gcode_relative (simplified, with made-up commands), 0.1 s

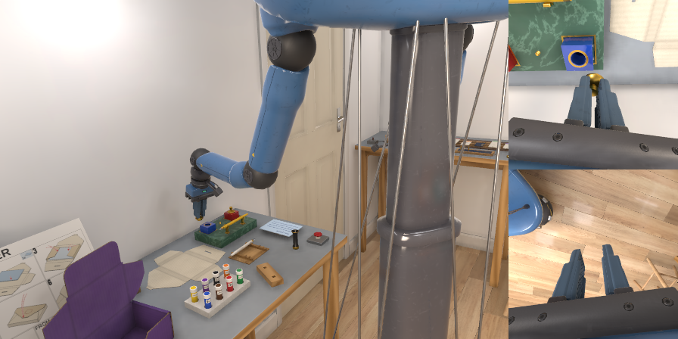R 489 -371 136, 0 0 -100, 90 -43 0, 26. L 557 417 112, 22 10 -97, -39 92 1, 11. Base. Camera -845 575 697, 92 -25 -30, -28 -96 -7

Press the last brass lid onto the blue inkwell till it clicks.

T2 G91 G1 X-0.1 Y-6.0 Z-5.1 A0.0 B0.0 C-0.3 S0.4
